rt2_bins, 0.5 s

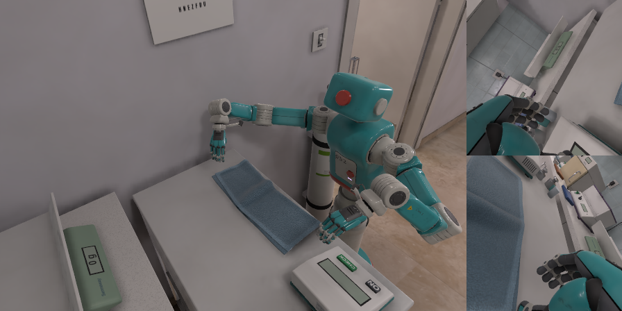R 444 -237 936, 3 4 -100, 65 76 5, 30, tips 10 11 82, 14 51 83, 3 51 83, -8 51 81, -19 53 72. L 426 218 975, 33 -10 -94, -90 28 -34, 41, tips 10 -7 82, 14 -58 83, 3 -58 83, -8 -57 80, -19 -58 72. Camera 821 489 1573, -39 -68 -62, -83 55 -8

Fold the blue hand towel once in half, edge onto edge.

0 141 126 119 130 125 58 135 128 128 128 128 128 128 128 128 128 128 128 128 128 128 128 146 94 108 132 146 149 109 128 124 128 128 132 129 128 131 128 128 129 128 128 130 128
